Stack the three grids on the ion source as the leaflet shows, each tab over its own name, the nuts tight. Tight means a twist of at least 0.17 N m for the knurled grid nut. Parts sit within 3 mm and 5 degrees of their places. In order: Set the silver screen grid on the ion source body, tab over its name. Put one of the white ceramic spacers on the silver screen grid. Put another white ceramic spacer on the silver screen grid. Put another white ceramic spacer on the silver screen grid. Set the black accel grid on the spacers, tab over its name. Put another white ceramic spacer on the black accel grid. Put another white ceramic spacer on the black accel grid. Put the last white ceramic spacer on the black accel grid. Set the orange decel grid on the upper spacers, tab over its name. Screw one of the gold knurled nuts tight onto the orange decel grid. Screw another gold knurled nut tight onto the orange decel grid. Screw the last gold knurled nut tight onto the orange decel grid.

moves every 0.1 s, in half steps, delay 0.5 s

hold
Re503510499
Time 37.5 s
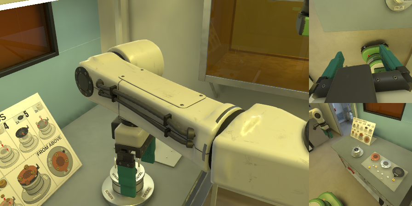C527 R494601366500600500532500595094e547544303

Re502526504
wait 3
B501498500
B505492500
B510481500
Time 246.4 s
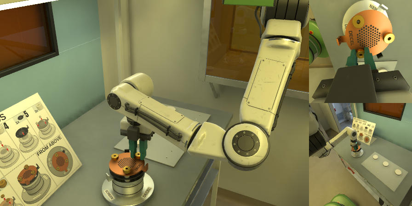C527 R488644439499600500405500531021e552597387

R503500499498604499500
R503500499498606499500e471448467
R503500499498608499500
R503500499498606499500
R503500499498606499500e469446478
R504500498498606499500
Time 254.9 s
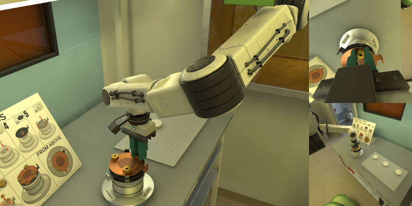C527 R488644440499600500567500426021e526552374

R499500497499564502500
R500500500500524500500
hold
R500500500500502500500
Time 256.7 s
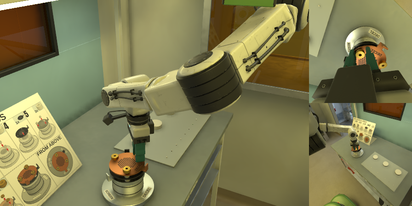C527 R488644439500600500546500411028e528555373

R502500501500396500500
R500500500500402500488
R500500500500438500500
R502500501500476500500
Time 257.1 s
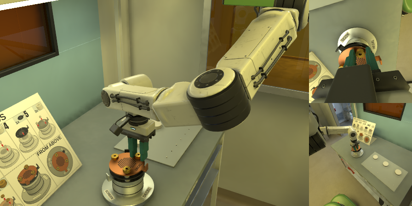C527 R488644439500600500595500469028e532563373

hold
hold
hold
hold
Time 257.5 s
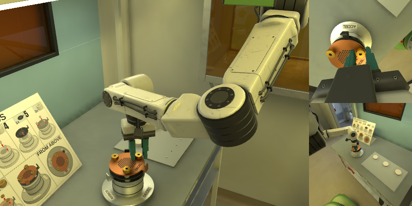C527 R488645439500600500592500540028e537571374

R500498500500500500495
hold
hold
R500498500500540500500e487476494
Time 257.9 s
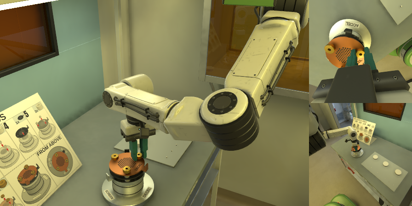C527 R488644439500600499590501544021e537572374

R500500500500582500500
R501500498500598500500
R501498498498598499500
R503498499498598499500
R503498499498598499500
R503498499498598499500e476458501
R503498499498598499500
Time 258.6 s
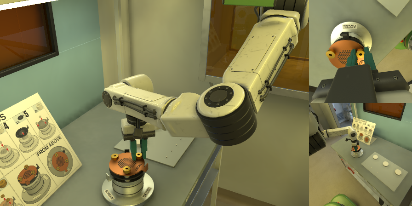C527 R488644439500600500600500507021e534565373

R503498499500600500500
R503498499500594500500
R503500499498560499500
R501500498498522499493
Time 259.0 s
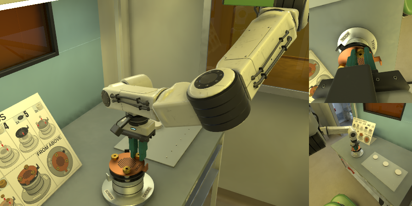C527 R488644439500600500579500439021e529558373

hold
hold
hold
hold
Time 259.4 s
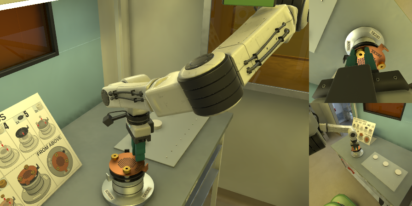C527 R488644439499600500524500403022e525552374

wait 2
R501500498500538500500
R501500498500570500500
R501498498498552499500e488478504
R501498498498522499500
hold
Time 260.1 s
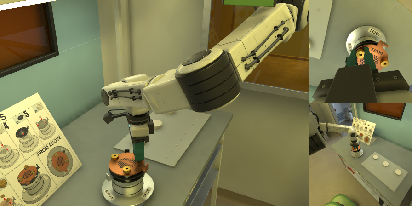C527 R488644439499600500519500402021e525552374

hold
R501498498499500502510
R501498498499500502507
hold
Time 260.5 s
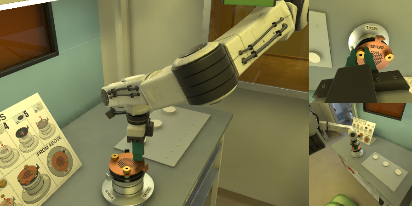C527 R488644439500600500485500401022e523548375

hold
hold
R500500500
R500496500
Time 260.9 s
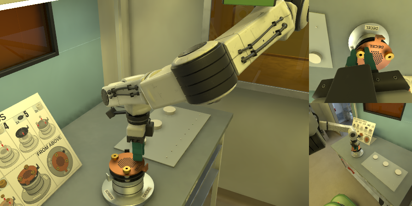C527 R488644439499600500485500401022e523548374

R500480500
R502460501501500498540
R507436507501500498540e514488485
R521422516501500498540e523504482
R542428531500500500540e517510487
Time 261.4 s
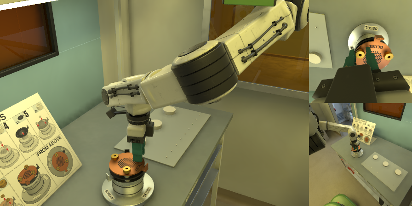C527 R488644439499600499485499401029e523548374

R561442546500500500540e500502500
R571454552498500499540
R571458552498500499540
R559466544500500500540
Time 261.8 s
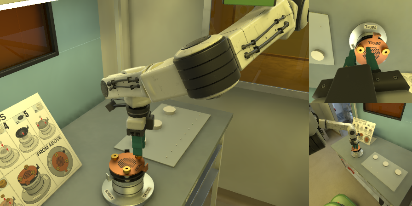C527 R490634440500600500485500401029e526546371

R544476532500500500533
R524488518
hold
R502498501501500498500
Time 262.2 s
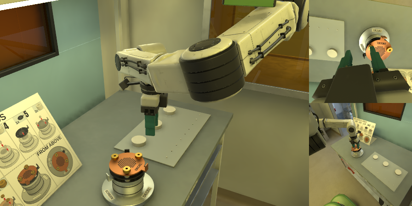C527 R503622450500600500485499401057e524545373

hold
hold
hold
R500500500
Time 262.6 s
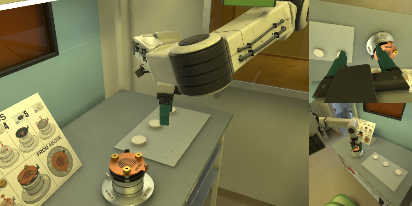C527 R510617456499600499485499401086e521545375

hold
hold
hold
hold
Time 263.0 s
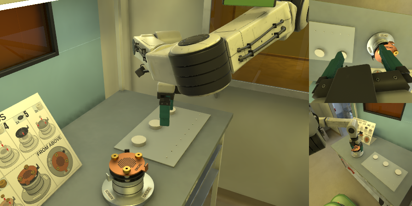C527 R510617456500600500485500401094e522545375

hold
hold
hold
hold
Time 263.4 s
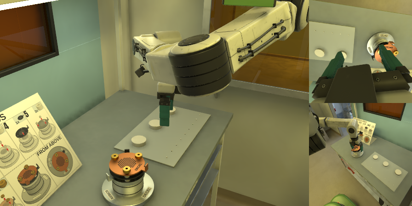C527 R510617456500600500485500401094e522545375

hold
hold
hold
hold
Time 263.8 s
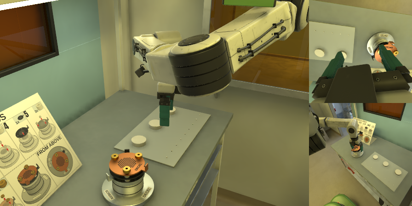C527 R510617456500600500485500401094e522545375

done
